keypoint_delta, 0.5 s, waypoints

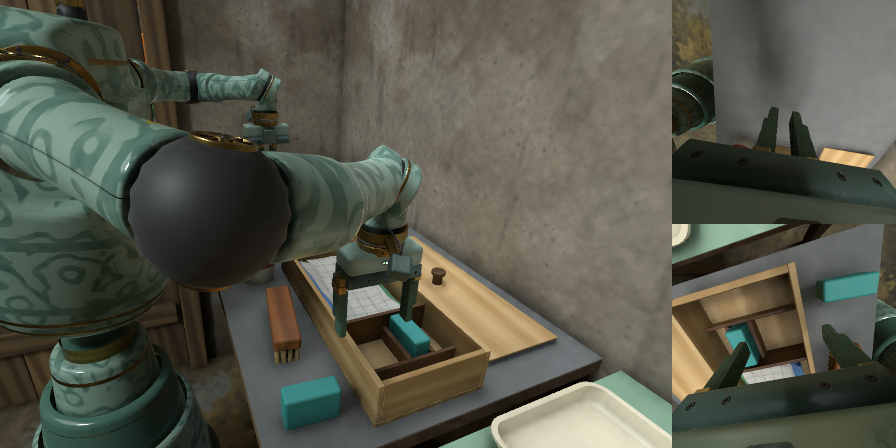R 68 347 466, 0 100 0, -93 0 -37, 96. L -175 276 1014, 1 100 0, 92 -1 39, 16. Base. Camera 1263, 1 39 92, 100 -3 0

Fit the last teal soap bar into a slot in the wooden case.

R430517441501500494497499504 L500500500
